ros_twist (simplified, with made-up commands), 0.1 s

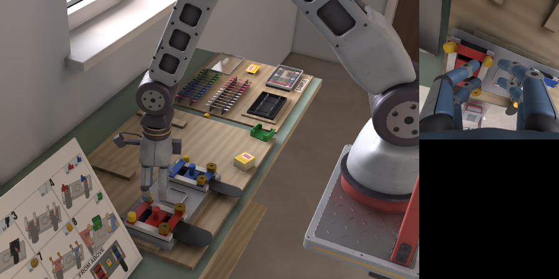R 713 121 86, 1 0 -100, 39 -92 0, 30, tips 19 -23 147, 18 23 147, -18 23 147, -18 -23 146. Camera 245 1003 899, 30 -77 -56, -91 -40 6

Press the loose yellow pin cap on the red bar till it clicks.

twist: {linear: {x: 0.070, y: 0.029, z: 0.020}, angular: {x: 0.00, y: 0.00, z: 0.00}}
gripper: {position: 0.019}
thumb: {thumb_x: 0.000, thumb_y: 0.000, thumb_z: 0.000}
index: {index_x: 0.000, index_y: 0.000, index_z: 0.000}
middle: {middle_x: 0.000, middle_y: 0.000, middle_z: 0.000}
ring: {ring_x: 0.000, ring_y: 0.000, ring_z: 0.000}
